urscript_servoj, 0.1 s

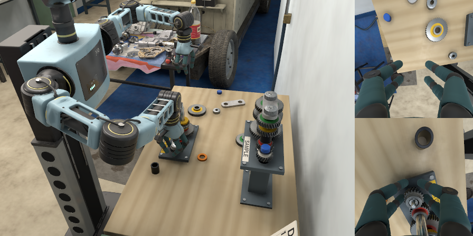R joints 80 26 -100 107 -103 79 105, 388 -39 43, 0 0 -100, -93 37 0, 16, tips 19 -18 129, 19 14 128, -19 27 131, -19 -27 131. L joints 102 93 -99 123 -89 92 -75, 367 384 166, 1 0 -100, -26 -97 0, 43, tips 18 30 131, 19 -30 131, -19 -30 131, -19 30 131. Torso joints 729. Base. Camera 605 -865 828, -18 78 -60, 98 19 -5
servoj([1.3946, 0.4553, -1.7417, 1.8700, -1.7977, 1.3833, 1.8248]) # right
rq_move(219) # right
set_thumb([0.019, -0.018, 0.129]) # right
set_index([0.019, 0.014, 0.128]) # right
set_middle([-0.019, 0.027, 0.131]) # right
set_ring([-0.019, -0.027, 0.131]) # right
servoj([1.7720, 1.6146, -1.7345, 2.1405, -1.5617, 1.6009, -1.3065]) # left
rq_move(157) # left
set_thumb([0.018, 0.030, 0.131]) # left
set_index([0.019, -0.030, 0.131]) # left
set_middle([-0.019, -0.030, 0.131]) # left
set_ring([-0.019, 0.030, 0.131]) # left
set_torso([0.729])
set_base([0.000, 0.000, 0.0000])

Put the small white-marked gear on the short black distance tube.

servoj([1.3938, 0.4516, -1.7427, 1.8645, -1.7966, 1.3845, 1.8232]) # right
rq_move(211) # right
set_thumb([0.019, -0.021, 0.130]) # right
set_index([0.019, 0.017, 0.129]) # right
set_middle([-0.019, 0.016, 0.129]) # right
set_ring([-0.019, -0.016, 0.129]) # right
servoj([1.7455, 1.5523, -1.7533, 2.0500, -1.5747, 1.5564, -1.3357]) # left
rq_move(137) # left
set_thumb([0.018, 0.035, 0.131]) # left
set_index([0.019, -0.036, 0.131]) # left
set_middle([-0.019, -0.035, 0.131]) # left
set_ring([-0.019, 0.035, 0.131]) # left
set_base([0.000, 0.000, 0.0001])
